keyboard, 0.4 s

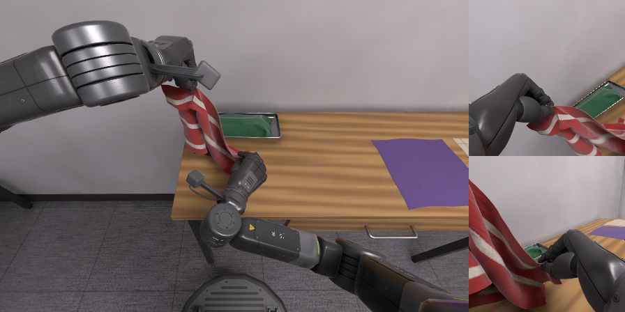R 21 460 354, -13 55 83, 80 -44 42, 0, tips 13 42 125, 23 48 125, 4 50 126, -12 47 122, -27 49 109. L -89 249 382, 8 90 42, -15 43 -89, 0, tips 14 -43 124, 20 -52 126, 2 -48 126, -13 -47 122, -28 -49 110. Base. Head 0 50. Camera 1379, 0 79 61, 100 0 0

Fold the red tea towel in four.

R> d37 r29 k5 q9 l8
